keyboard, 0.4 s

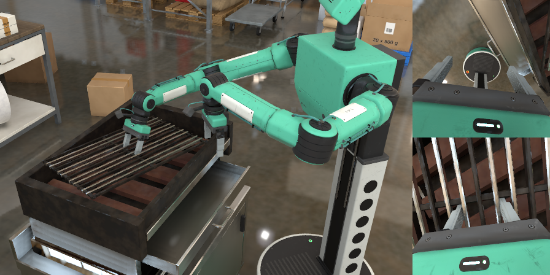R -292 1000 1515, -27 90 -35, -70 7 71, 65. L 28 808 1276, 0 100 0, -32 0 95, 110. Camera 2017, 0 52 85, 100 -1 0

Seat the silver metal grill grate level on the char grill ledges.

R> d22 r26 w44 i4 e14 j2 x15
